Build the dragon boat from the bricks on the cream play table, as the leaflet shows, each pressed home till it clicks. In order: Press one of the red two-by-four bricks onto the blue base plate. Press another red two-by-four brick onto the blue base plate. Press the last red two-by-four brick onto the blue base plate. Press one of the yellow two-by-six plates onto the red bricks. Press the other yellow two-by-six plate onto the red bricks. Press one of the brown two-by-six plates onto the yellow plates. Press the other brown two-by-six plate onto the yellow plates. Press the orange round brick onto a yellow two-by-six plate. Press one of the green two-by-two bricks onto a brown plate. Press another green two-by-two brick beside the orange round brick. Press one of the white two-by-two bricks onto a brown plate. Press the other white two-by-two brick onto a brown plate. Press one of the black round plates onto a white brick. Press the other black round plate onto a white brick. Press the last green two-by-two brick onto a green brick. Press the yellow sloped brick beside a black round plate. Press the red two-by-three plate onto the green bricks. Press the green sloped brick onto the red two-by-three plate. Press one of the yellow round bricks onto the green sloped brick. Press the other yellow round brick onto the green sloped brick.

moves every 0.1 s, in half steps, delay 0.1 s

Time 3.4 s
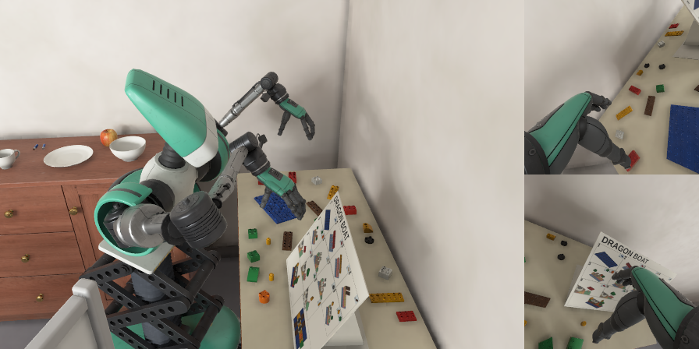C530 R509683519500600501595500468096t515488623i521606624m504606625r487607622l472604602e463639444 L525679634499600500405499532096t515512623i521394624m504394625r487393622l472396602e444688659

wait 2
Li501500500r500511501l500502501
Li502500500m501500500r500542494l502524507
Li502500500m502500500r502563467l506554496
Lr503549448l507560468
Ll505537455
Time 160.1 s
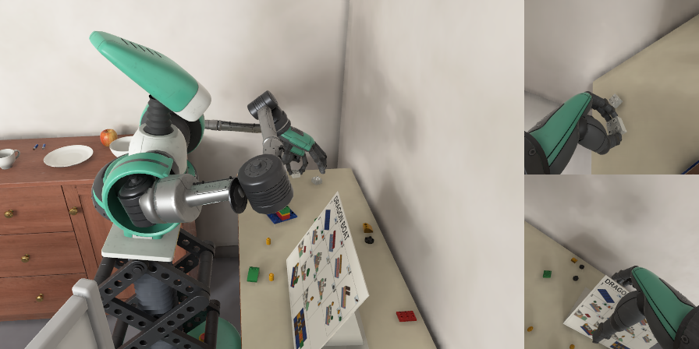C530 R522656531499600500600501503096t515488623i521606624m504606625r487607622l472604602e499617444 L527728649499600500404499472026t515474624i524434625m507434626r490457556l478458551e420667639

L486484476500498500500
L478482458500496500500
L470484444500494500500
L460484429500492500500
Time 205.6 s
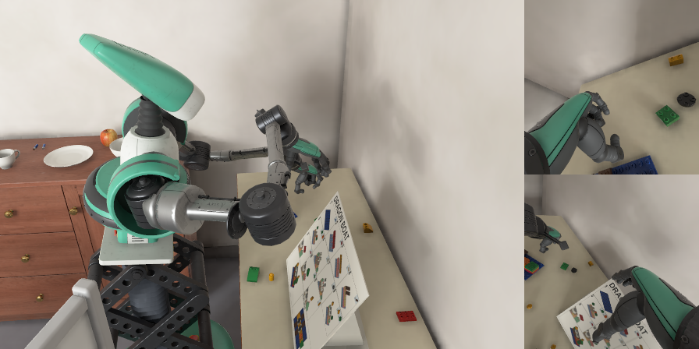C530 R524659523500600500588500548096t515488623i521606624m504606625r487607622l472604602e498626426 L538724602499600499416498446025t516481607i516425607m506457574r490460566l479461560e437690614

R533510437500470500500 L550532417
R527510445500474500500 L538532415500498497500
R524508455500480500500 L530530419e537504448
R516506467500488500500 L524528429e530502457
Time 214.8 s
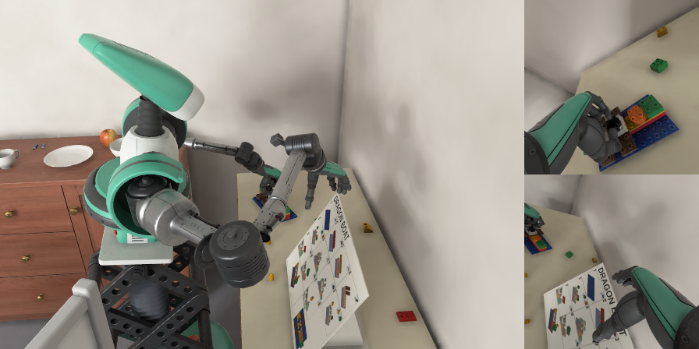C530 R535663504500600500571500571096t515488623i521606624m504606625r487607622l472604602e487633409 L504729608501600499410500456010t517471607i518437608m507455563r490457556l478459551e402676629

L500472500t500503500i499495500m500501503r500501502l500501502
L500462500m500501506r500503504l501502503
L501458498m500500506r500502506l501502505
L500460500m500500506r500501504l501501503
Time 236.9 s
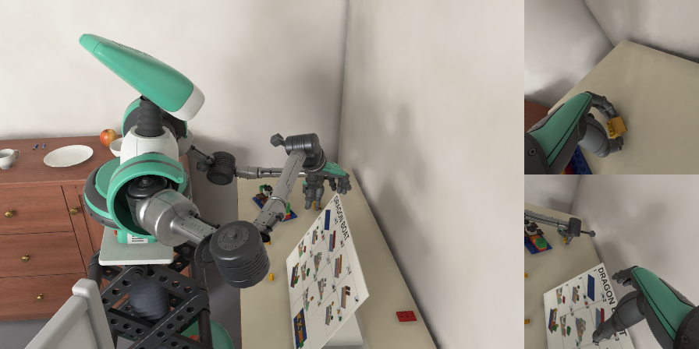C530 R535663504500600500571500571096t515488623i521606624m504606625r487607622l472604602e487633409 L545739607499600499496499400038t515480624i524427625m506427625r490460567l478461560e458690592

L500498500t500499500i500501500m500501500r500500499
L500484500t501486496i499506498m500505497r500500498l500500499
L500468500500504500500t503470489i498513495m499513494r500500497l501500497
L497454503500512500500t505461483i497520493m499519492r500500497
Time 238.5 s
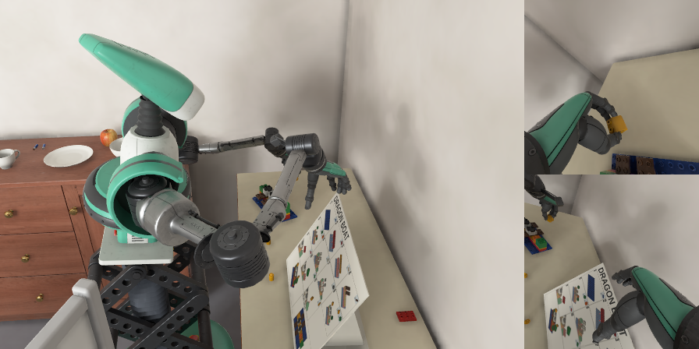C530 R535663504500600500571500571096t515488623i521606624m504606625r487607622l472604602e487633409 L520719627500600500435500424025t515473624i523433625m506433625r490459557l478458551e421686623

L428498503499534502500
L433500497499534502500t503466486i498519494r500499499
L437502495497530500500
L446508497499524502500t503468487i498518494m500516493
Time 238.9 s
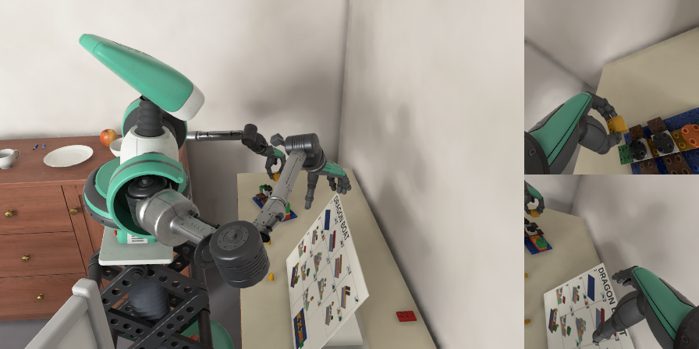C530 R535663504500600500571500571096t515488623i521606624m504606625r487607622l472604602e487633409 L505719628500600500417500444025t515473624i523433626m506433625r490458556l478458551e400675630

L456516497500518500500
L474520500500510500500t503469488
L490520500i498517494
L497514500
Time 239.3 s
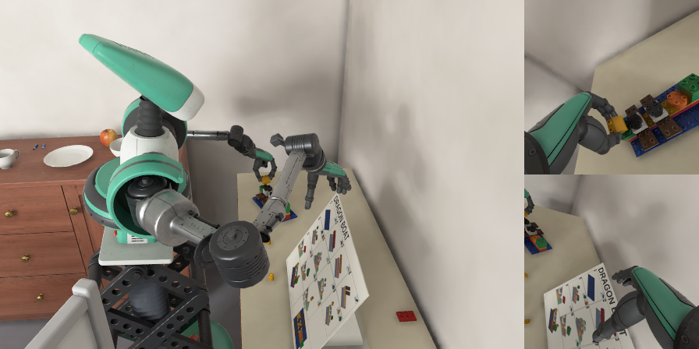C530 R535663504500600500571500571096t515488623i521606624m504606625r487607622l472604602e487633409 L496722627500600500410500456025t515473624i523433625m507433625r490457556l478458551e389672628

hold
hold
hold
hold
L500506497499498502500
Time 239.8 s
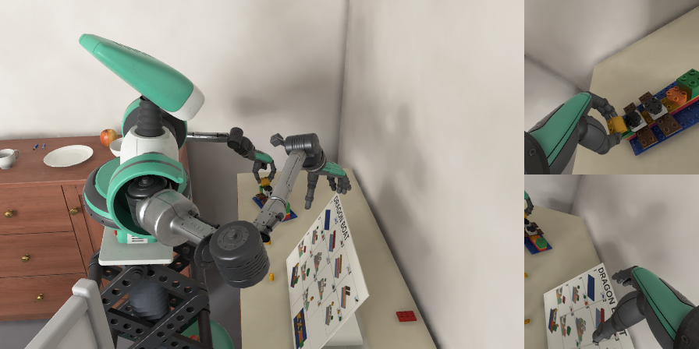C530 R535663504500600500571500571096t515488623i521606624m504606625r487607622l472604602e487633409 L495723627500600500410500456026t515473624i523433625m507433625r490457556l478458551e388673628

L499512494497496503500
L498512496499496502500
L498508499
L498504499
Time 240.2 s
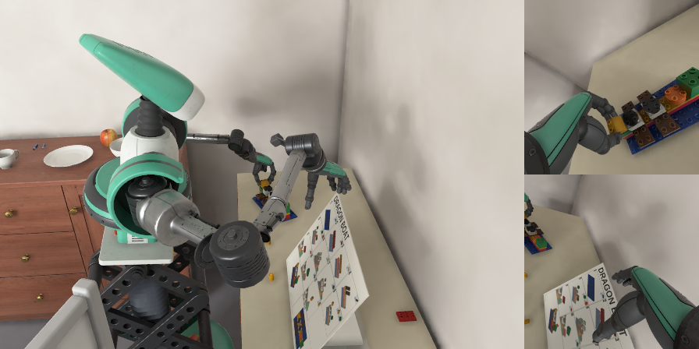C530 R535663504500600500571500571096t515488623i521606624m504606625r487607622l472604602e487633409 L495726627499600499411498454026t515473624i523433625m507433625r490457556l478458551e389674628

hold
hold
Lt504468487
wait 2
L500506500t504467486i498517494m498517493
L500512500
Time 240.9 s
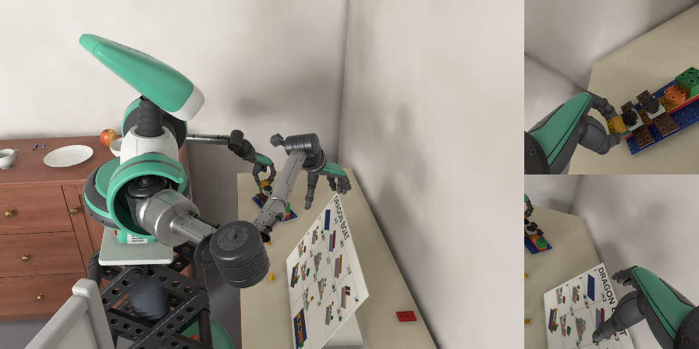C530 R535663504500600500571500571096t515488623i521606624m504606625r487607622l472604602e487633409 L495726627499600499411498454025t515473624i523433625m507433625r490457556l478458551e389674628

L500514500
L500518500t505464485i498518494
L500518500t505463484m500518492
L497520500t506462484i498518494
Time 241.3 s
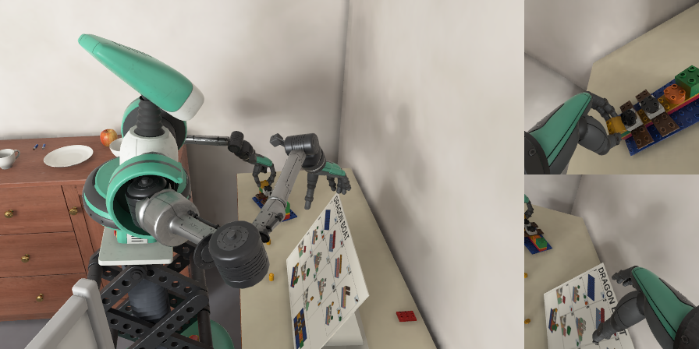C530 R535663504500600500571500571096t515488623i521606624m504606625r487607622l472604602e487633409 L495727627499600499411499454025t514474624i524434625m506433624r490457556l478458551e389674627

L499522502t506462483
L499520502i497519494
L498516499
L498510499
L499506502
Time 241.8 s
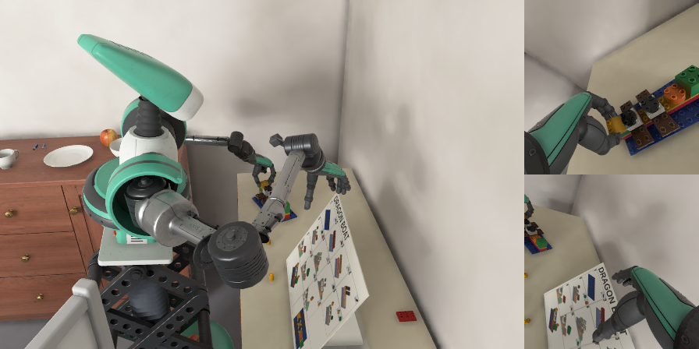C530 R534663503500600500571500571096t515488623i521606624m504606625r487607622l472604602e487633409 L495727627500600499411499454025t514474624i523434625m507433624r490457556l478458551e389674627

L500502500
hold
Lt505463484
hold
hold
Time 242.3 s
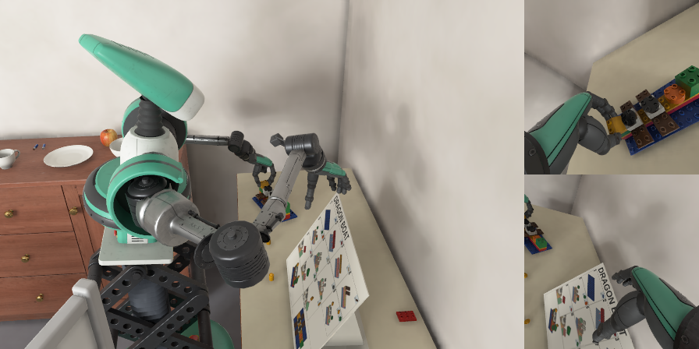C530 R535663504500600500571500571096t515488623i521606624m504606625r487607622l472604602e487633409 L495727627499600499411499454025t514474624i523433625m506433624r490457556l478458551e389674627

Lt505464485i498518494m498517493
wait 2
R493496515500502500500 L499502502t502481495i499509498m500509497
R486494533500506500500 Lt501500500i501500500m501500500
R477488551500516500500 Lt500501500i500499500m501499500
R470484566500522500500 L499498502t500501500i500499500m501499500
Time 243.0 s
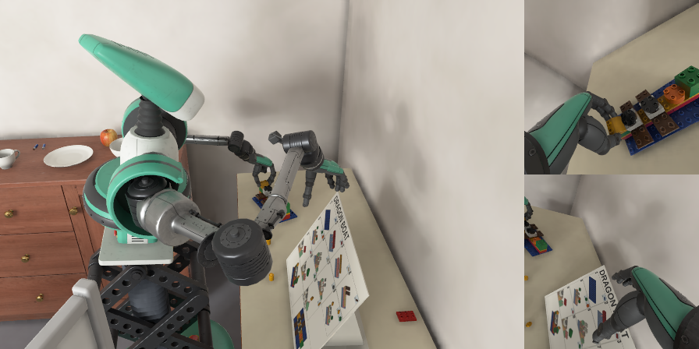C530 R533662507500600500572500569096t515488623i521606624m504606625r487607622l472604602e489632411 L495727626499600499411499454027t514475624i523433625m506433625r490457556l478458551e389674627

R463482581500528500500e545464568 L499484502t500501500i500498500m500498500
R458480590500532500500e549458586 L499466502t500502500i500498500m500498500
R456478593500534500500 L495444503500504500500t501509500i500492500m500492500r500500503l500501503
R456480593500534500500 L484428510500508500500t501513500i500487500m500487500r500501503
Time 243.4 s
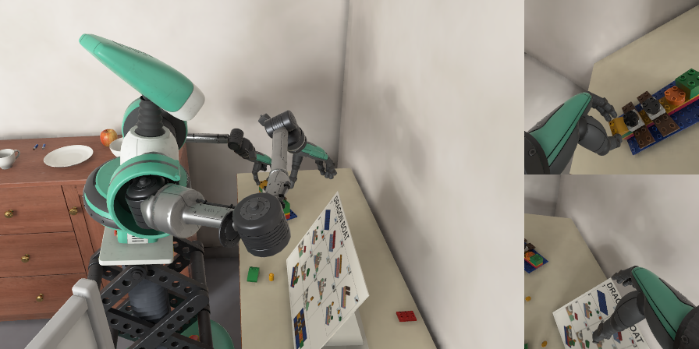C530 R525659523500600500585500553096t515488623i521606624m504606625r487607622l472604602e498626426 L495723627499600499411498454032t514477624i523430625m506430625r490457556l478458551e389673628

R456480593500532500500 L464422522500510500500t501515500i500483500m500483500r500502507l501502506
R454478591500532500500 L444426534500512500500t500516500i500482500m500482500r500501504l500501504
R455480587500532500500 L428444544500512500500t500516500i500485500m500482500r500500504l500500503
R457482584501530498500e489454612 L416464553500512500500t500517499i500484499m500483500r500500502l500500502
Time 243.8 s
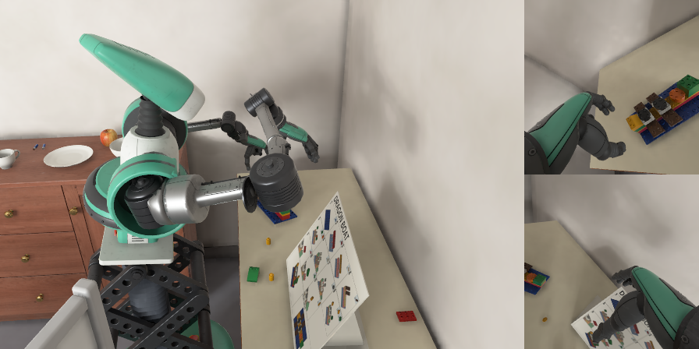C530 R514654546499600500596501527096t515488623i521606624m504606625r487607622l472604602e504615458 L485706633500600499408499461074t515497624i523408626m506408625r490459562l478460557e378673622

R466484570501524498500e479452589 L411480556502512501500t500513498i500488498r500500502
R473486555500518500500e479464568 L406490558502512501500t500507499m500494500r500500502
R480490538500512500500e482478550 L406496558499512502500l501500501
R488494524e487482526 L409496558499512502500r500501501
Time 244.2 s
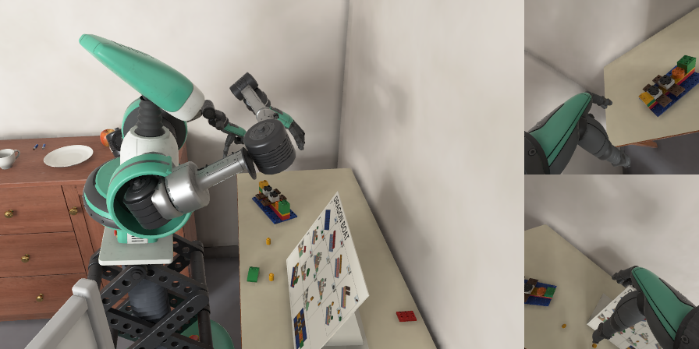C530 R507651560499600500599501510096t515488623i521606624m504606625r487607622l472604602e500607474 L465702644500600500405500470096t515512623i523397625m506394625r490459565l478460558e365675610

R496498512e494492511 L409498558500512500500r500501501
R497498503502500501500e497496503 L409498558500512500500i501496499l500501501
L411498556502512501500
L416498553500512503500
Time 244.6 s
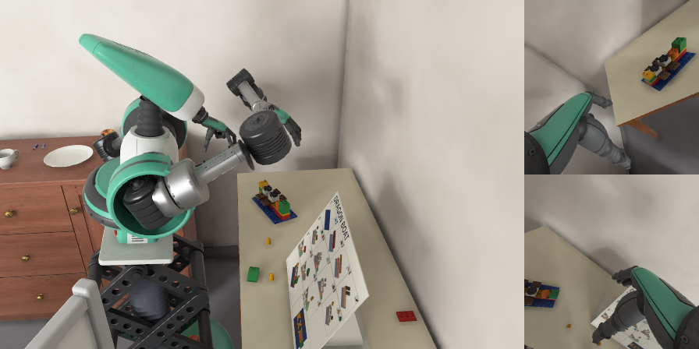C530 R506650562499600500600501509096t515488623i521606624m504606625r487607622l472604602e499606476 L445701657500600499402500479096t515512623i523397625m506394625r490460566l479461559e360674602

L428498544499510502500
L443498536500508500500
L461498525
L475498515
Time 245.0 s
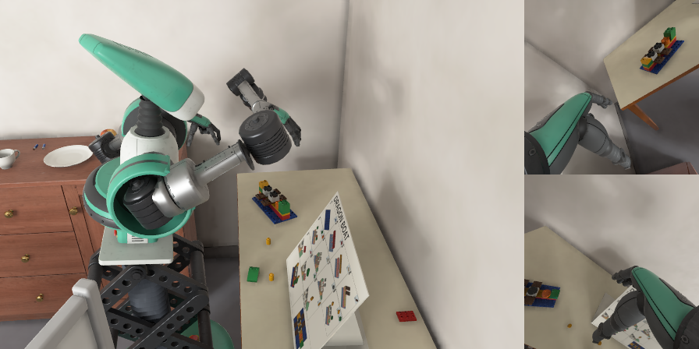C530 R506650562499600500600501509096t515488623i521606624m504606625r487607622l472604602e499606475 L432701665500600499401500486096t515512623i524395625m506394625r490460566l479461560e359674601

R501500498 L488498508
L496500502
hold
hold
B500500499
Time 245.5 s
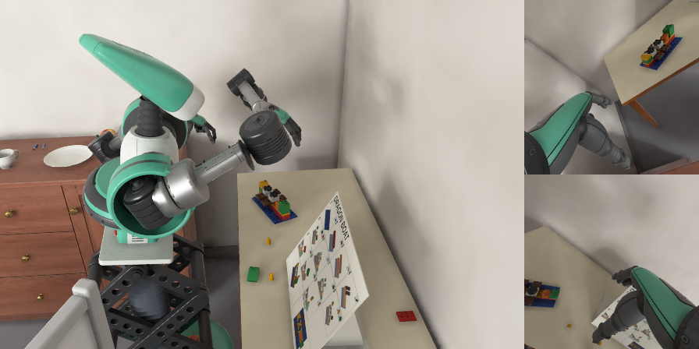C530 R506650562499600500600501509096t515488623i521606624m504606625r487607622l472604602e499606475 L428701667500600499401500486096t515512623i524395625m506394625r490460566l479461560e358673601

L500500500500502500500 B499501494
B498503487
B498504479
L500500500 B498505472
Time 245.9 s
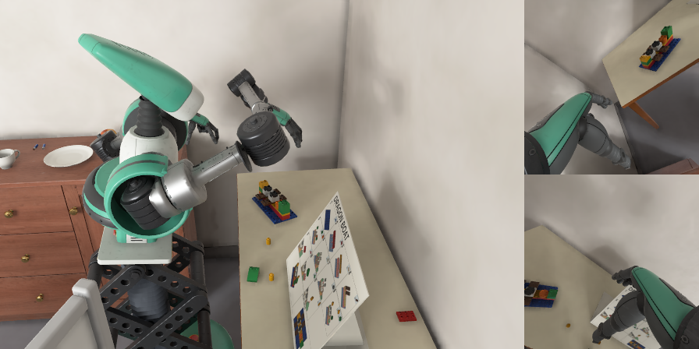C530 R507650560499600500600501506096t515488623i521606624m504606625r487607622l472604602e498606474 L432701667500600499401500490096t515512623i524395625m506394625r490460566l479461560e360673603

B497507466
B496508459
B496509452
B495510447
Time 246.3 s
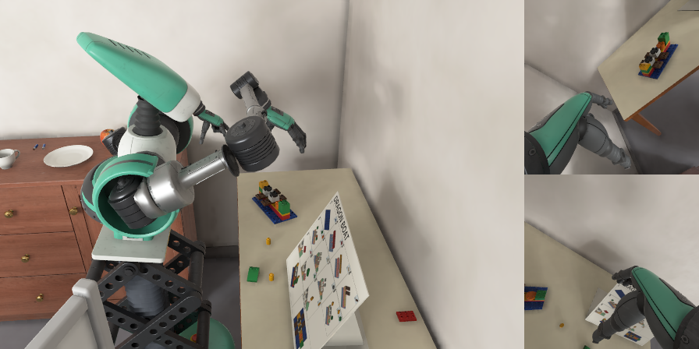C530 R510650552499600500600501495096t515488623i521606624m504606625r487607622l472604602e492606468 L447701666500600499400500501096t515512623i524395625m506394625r490460566l479461560e368673610

B494511442
B494512437
B494514432
B494515428
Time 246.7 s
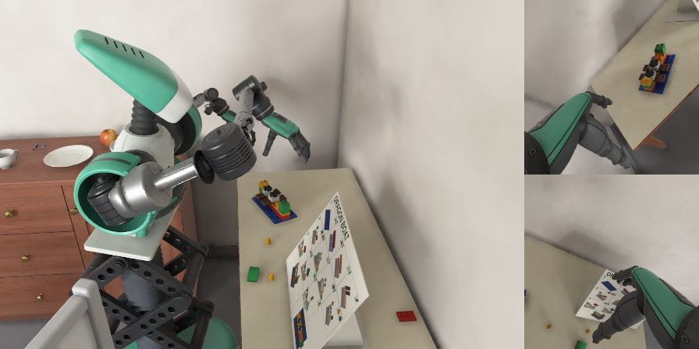C530 R512650538499600500597501477096t515488623i521606624m504606625r487607622l472604602e480606459 L472701662500600499402500519096t515512623i524395625m506394625r490460566l479461560e383673621

B494515424
B494515422
B493515420
B493516418
